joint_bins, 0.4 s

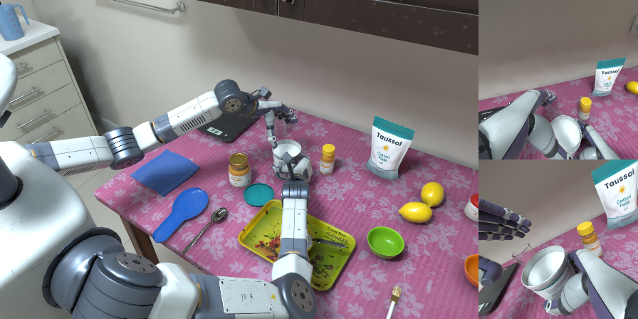R joints 41 25 -49 68 43 -16 77, 738 -86 49, 34 84 -42, 93 -38 -1, 72, tips 15 6 125, 21 94 126, 4 92 125, -13 91 121, -28 92 108. L joints 62 0 -44 61 30 -62 55, 737 -82 170, 7 -50 -86, -100 -7 -4, 96, tips 15 17 120, 21 -111 121, 4 -112 122, -13 -112 119, -28 -109 99. Torso joints 644. Base. Camera -6 -521 837, 57 48 -67, 60 -80 -7

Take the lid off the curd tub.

128 128 128 128 128 128 128 153 128 128 128 128 128 128 128 128 128 128 128 128 128 128 128 133 131 132 135 131 118 128 255 128 128 128 128 128 128 128 128 128 128 128 128 128 128 128 128 128 128 128
